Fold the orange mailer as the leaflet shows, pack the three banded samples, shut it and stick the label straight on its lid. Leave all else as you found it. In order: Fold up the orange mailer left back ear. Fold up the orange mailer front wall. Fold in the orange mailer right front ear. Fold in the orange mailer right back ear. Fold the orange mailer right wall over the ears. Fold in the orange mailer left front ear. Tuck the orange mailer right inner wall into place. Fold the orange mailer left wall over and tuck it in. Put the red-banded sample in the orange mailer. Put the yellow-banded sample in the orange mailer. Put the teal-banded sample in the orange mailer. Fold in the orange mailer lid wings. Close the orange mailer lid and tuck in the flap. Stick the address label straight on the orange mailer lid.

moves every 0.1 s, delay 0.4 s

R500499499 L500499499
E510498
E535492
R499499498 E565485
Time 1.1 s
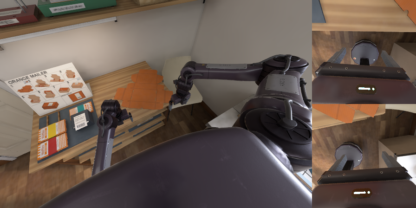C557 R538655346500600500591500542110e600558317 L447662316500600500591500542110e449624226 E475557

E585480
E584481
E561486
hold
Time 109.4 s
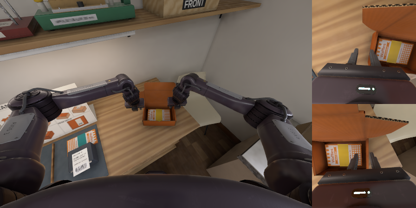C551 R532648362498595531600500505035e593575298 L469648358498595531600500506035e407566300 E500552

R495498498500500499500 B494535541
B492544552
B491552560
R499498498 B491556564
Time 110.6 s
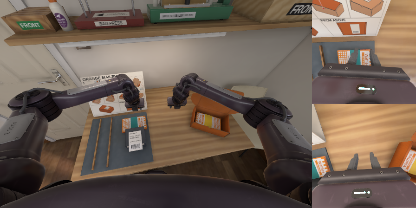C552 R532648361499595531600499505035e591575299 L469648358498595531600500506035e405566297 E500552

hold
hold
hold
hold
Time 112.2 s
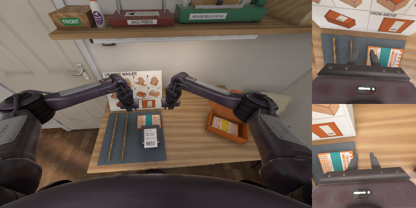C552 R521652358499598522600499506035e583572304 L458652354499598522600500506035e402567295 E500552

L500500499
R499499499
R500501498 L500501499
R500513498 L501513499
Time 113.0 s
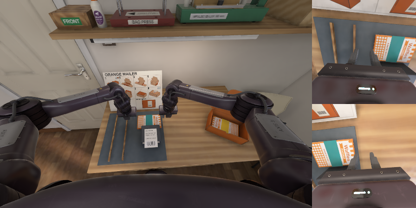C552 R519660348500599514600499506035e582574304 L457660345499599514600500506035e400571294 E500552

R499511498 L501511499
R492506499 L508506499
R487501499 L514501499
R491499498 L510499500
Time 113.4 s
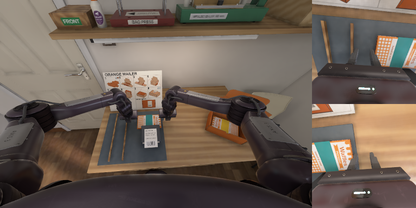C552 R519671348500599514600499506035e580578303 L457671345499599514600500505035e402575293 E500552

R495499498500500501503 L506499500500500499503
hold
hold
hold
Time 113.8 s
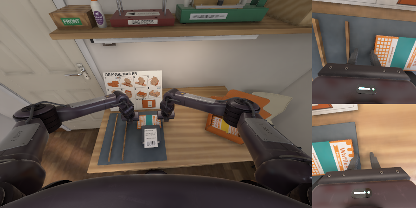C552 R517673349501599514600499506033e577580303 L460673345498599514600501506033e405577295 E500552

hold
hold
hold
hold
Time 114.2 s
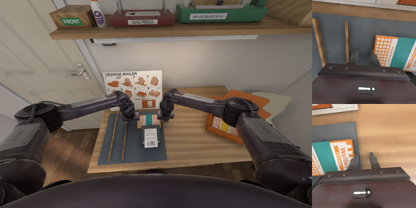C551 R517673349501599514600498505035e577580304 L459673345498599514600501506033e405577295 E500552

hold
hold
hold
R495490499 L506490499e502494504
R495480499 L506480500
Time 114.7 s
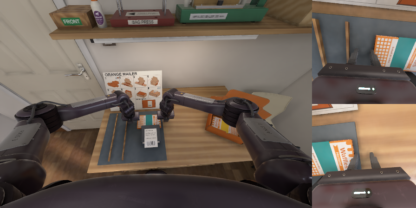C551 R517673349501599514600498505035e577580304 L459673345498599514600501506035e405577295 E500552

R495473501e500487505 L506473502
R494472505502500502500 L506471505502500499500
R494469513504500502500 L506469515504500499500
R494467520505499502500 L506468522505501498500
R498468520506499502500 L510468521506501498500
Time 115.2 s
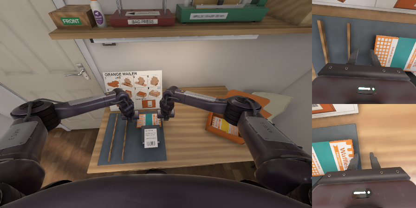C552 R517667349501599514600498505035e578576304 L459667345498599514600501506035e404573295 E500552

R504471512507500502500 L516470514507501499500
R514476498508500502500 L526476500508501499500
R520483487508500503500 L533483489508501499500
R513490488505500503500 L525489489506501499500
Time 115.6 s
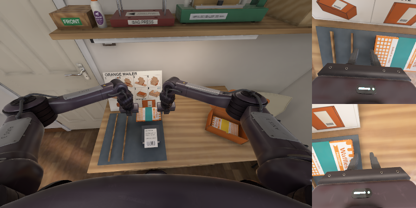C552 R517654357501598521600498505035e579571306 L460654353498598521600501506035e404568297 E500552

hold
R494498499 L506498500
L505499501500501497500
hold
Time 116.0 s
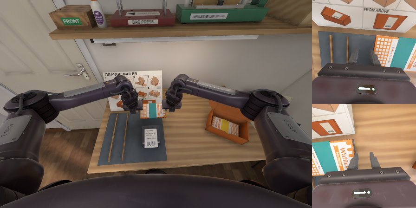C551 R525647355500595531600498504035e590569302 L468647352496595530600502506035e405567299 E500552

hold
hold
hold
R494498498 L506498499
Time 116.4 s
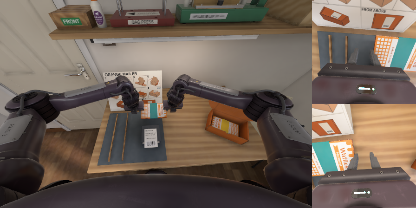C552 R526648355501595531600498504035e591569301 L468648352497595530600501505034e406567298 E500552

hold
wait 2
B500499498
B500497496
B501496495
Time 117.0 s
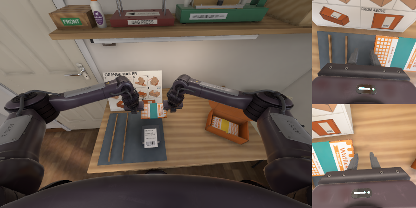C552 R526647355501595531600498504035e591569301 L468648352497595530600501505034e406567298 E500552

B501496495
B501495493
B501494492
B501493491
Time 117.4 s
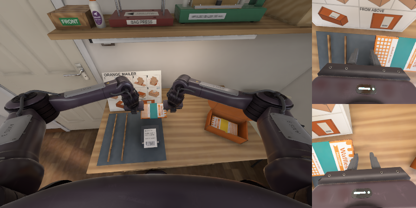C552 R526647355501595531600498504035e591569302 L468648352497595531600501505035e406567299 E500552

B501493490
B501492489
B501492488
B501491488
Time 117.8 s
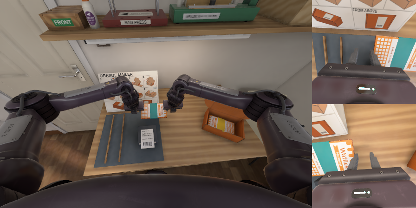C552 R526647355501595531600498504035e591569301 L468648352497595530600501505034e406567298 E500552

B502491487
B502490487
B501490486
B501490486
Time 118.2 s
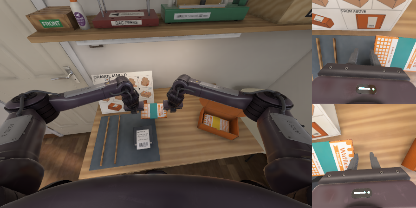C552 R526647355501595531600498504035e591569302 L468648352497595530600501505035e406567299 E500552

B502490486
B502489486
B501489485
B501490486
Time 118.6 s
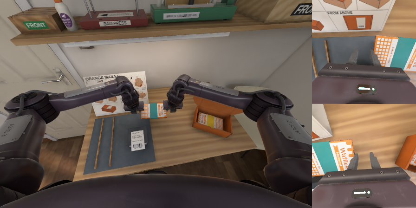C552 R526648355501595531600498504035e591569301 L468648352497595530600501505034e405567298 E500552

B502490486
B502490486
B501491487
B501491488
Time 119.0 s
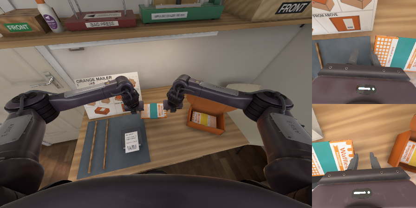C552 R526648355501595531600498504035e590569301 L468648352497595530600502505035e405567298 E500552

B502492488
B502492489
B501493490
B501493491
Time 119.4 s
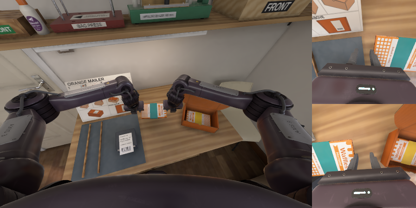C552 R526648355501595531600498504035e590569301 L468648352497595530600501505034e405567298 E500552

B501494492
B500495493
B500496494
B501497495
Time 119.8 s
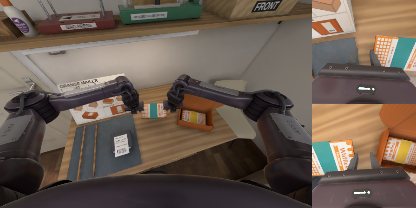C552 R526648355501595531600498504035e590569301 L468648352497595530600501505034e405567298 E500552

B501497497
B500498498
hold
hold
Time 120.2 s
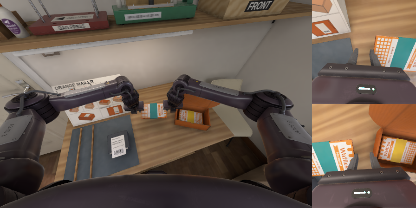C552 R526647355501595531600498504035e590569302 L468647352497595531600502505034e405567299 E500552

B501499498
B501497496
B501496494
B502496493
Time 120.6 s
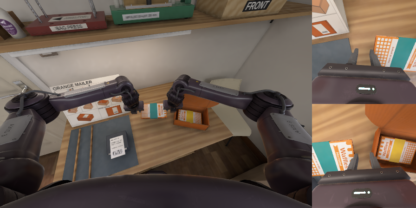C552 R526647355501595531600498504035e590569302 L468648352497595530600502505034e405567299 E500552

B503495492
B503493491
B503492489
B503492488
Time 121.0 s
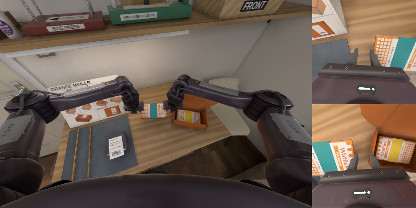C552 R526647355501595531600498504035e590569302 L468648352497595531600501505035e405567299 E500552

B504492487
B504492487
B504491486
B504490486
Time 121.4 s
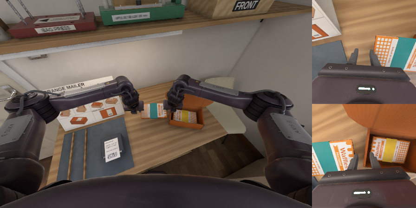C552 R526648355501595531600498504035e591569301 L468648352497595530600501505034e406567298 E500552

B504490486
B504491486
B504491486
B503491486
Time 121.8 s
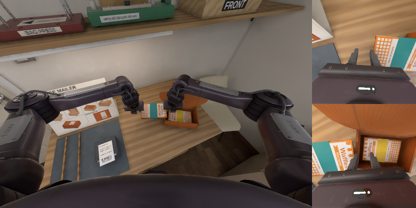C552 R526647355501595531600498504035e591569302 L468648352497595530600501505034e406567299 E500552

B503491487
B504492488
B504493489
B503494490
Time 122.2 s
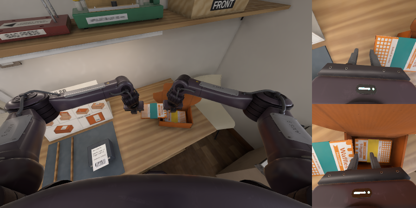C552 R526648355501595531600498504035e591569301 L468648352497595530600501505034e406567298 E500552

B502494491
B502495493
B502496494
B501497496
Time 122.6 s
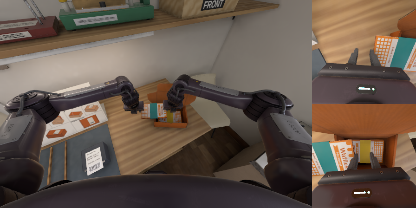C552 R526648355501595531600498504035e590569301 L468648352497595530600502505035e405567298 E500552

B500498498
B500499498
B503494490
B506486478
